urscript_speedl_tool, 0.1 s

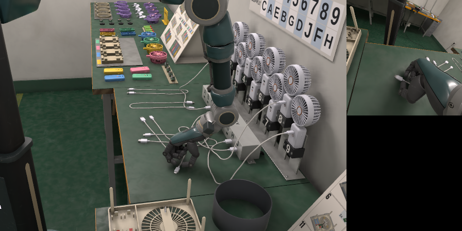R 46 664 827, -8 97 -23, -94 0 33, 5, tips 17 32 107, 18 62 108, 6 44 74, -10 40 66, -22 39 59. Base. Camera 1470, 2 51 86, 100 -4 0

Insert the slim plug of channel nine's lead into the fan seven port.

speedl(in_tool([-0.012, 0.011, 0.018, 0.00, 0.00, 0.00]), a=5)
rq_move(241)
set_thumb([0.000, 0.000, 0.000])
set_index([0.000, 0.000, 0.000])
set_middle([0.000, 0.000, 0.000])
set_ring([0.000, 0.000, 0.000])
set_little([0.000, 0.000, 0.000])
set_base([0.000, 0.000, 0.00])
